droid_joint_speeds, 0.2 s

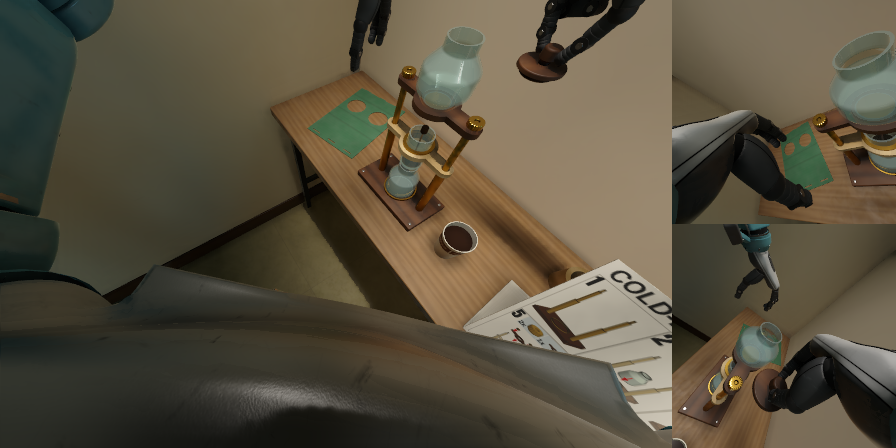R joints 122 53 -91 102 99 -70 18, 510 -201 1189, -1 1 -100, 83 56 -1, 7, tips 15 32 124, 15 63 125, 6 45 62. L joints 111 22 -90 84 75 -71 49, 593 51 1123, 0 1 -100, -96 29 0, 78, tips 15 0 125, 21 -93 126, 4 -93 125. Torso joints 316. Base. Camera 126 12 1350, 43 9 -90, 20 -98 0

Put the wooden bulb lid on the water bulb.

[0.30, -0.65, -0.06, -0.37, -0.12, -0.20, 0.77, 1.00, 0.000, 0.000, 0.000, 0.000, 0.000, 0.000, 0.000, 0.000, 0.000, 0.00, 0.00, 0.00, 0.00, 0.00, 0.00, 0.00, 0.18, 0.000, 0.000, 0.000, 0.000, 0.000, 0.000, 0.000, 0.000, 0.000, 0.001, 0.000, 0.000, 0.00]
